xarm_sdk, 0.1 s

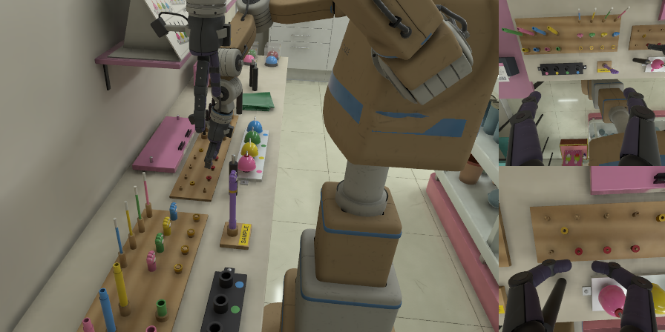R 413 -145 68, 20 -3 -98, -9 -100 1, 27, tips 0 -22 130, 0 21 131. L 342 227 408, 0 0 -100, 0 -100 0, 126, tips 0 75 146, 0 -74 147. Base. Camera 216 854 677, 7 -85 -52, -99 -10 3
right.set_servo_cartesian([413.3, -145.1, 68.5, 179.5, -11.6, -5.3])
right.set_gripper_position(182)
right.move_thumb(0.0, -22.5, 130.1)
right.move_index(0.0, 21.2, 130.6)
left.set_servo_cartesian([341.9, 226.6, 408.4, 180.0, 0.1, 0.0])
left.set_gripper_position(850)
left.move_thumb(0.0, 74.6, 146.0)
left.move_index(0.0, -74.0, 146.6)
base.move(0.0, 0.0, 0.0)

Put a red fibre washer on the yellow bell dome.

right.set_servo_cartesian([421.6, -139.6, 48.9, 179.8, -12.1, -5.2])
right.set_gripper_position(180)
right.move_thumb(0.0, -22.0, 130.2)
right.move_index(0.0, 21.1, 130.5)
left.set_servo_cartesian([341.9, 226.5, 408.4, 179.9, 0.1, 0.0])
base.move(0.0, -0.1, 0.0)
